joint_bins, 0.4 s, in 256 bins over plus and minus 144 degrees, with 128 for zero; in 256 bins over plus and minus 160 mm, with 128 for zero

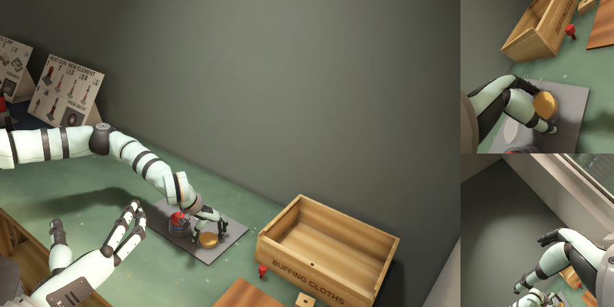R joints 27 63 37 128 -86 44 -114, 439 -258 407, 9 98 15, 96 -12 25, 81, tips 13 -10 103, 18 89 104, 3 90 105. L joints 98 42 -78 78 79 -83 97, 690 94 29, 0 1 -100, -99 -13 0, 72, tips 13 4 104, 17 -79 107, 4 -82 105. Torso joints 133. Base. Camera 481 -625 693, 29 84 -46, 96 -27 10

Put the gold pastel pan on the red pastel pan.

128 128 128 128 128 128 128 255 128 128 128 128 128 128 128 128 128 127 128 128 128 127 129 128 228 128 128 128 127 127 128 128 128 128 128 128 128 128
